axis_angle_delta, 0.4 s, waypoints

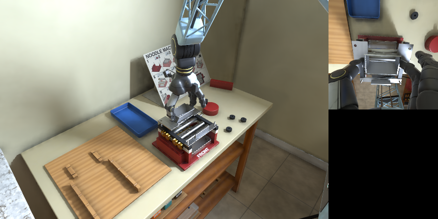R 662 -36 160, 3 -2 -100, -19 -98 1, 84, tips 0 -57 176, 30 94 176, 0 50 178, -30 98 175. Base. Camera 274 587 697, 50 -64 -59, -80 -60 -3

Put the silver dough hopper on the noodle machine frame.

position: 0.0 0.0 -0.8; rotation: -0.48 -0.85 -0.23 0.1; gripper: 6.9; thumb: 0.0 1.8 -0.1; index: 0.0 0.0 0.0; middle: 0.0 -2.6 -0.4; ring: 0.0 0.0 0.0
base: 0.0 0.0 0.0
